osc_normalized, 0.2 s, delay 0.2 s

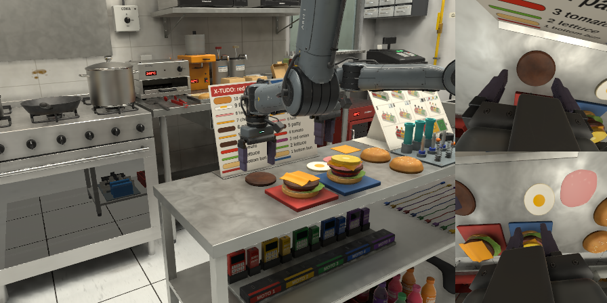R 381 -90 916, 0 0 -100, 13 -99 0, 38. L 437 132 863, 0 0 -100, 0 -100 0, 94. Base. Camera -453 735 1246, 83 -46 -30, -50 -87 -3

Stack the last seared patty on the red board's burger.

[0.144, -0.266, -0.002, 0.000, 0.000, 0.000, 0.18, 0.000, 0.000, 0.000, 0.000, 0.000, 0.000, -1.00, 0.000, 0.000, 0.000]
